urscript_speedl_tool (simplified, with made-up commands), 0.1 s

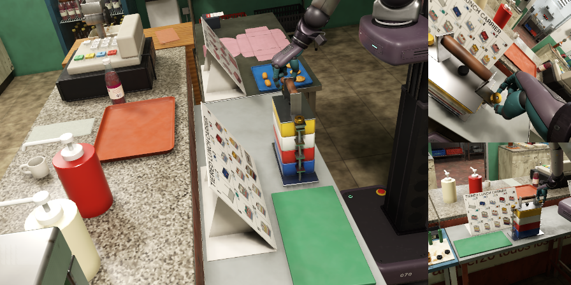R 158 623 1200, 0 100 0, -98 0 -18, 14, tips 9 27 124, 17 66 125, 6 45 63, -10 43 56, -22 41 51. Base. Camera 872, -7 56 82, 99 13 0

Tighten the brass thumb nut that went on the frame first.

speedl(in_tool([0.000, 0.000, 0.000, 0.00, 0.00, 0.00]), a=5)
rq_move(196)
set_thumb([0.023, -0.016, 0.000])
set_index([0.000, 0.000, 0.000])
set_middle([0.000, 0.000, 0.030])
set_ring([0.000, -0.030, 0.020])
set_little([0.010, -0.010, 0.040])
set_base([0.000, 0.000, 0.00])
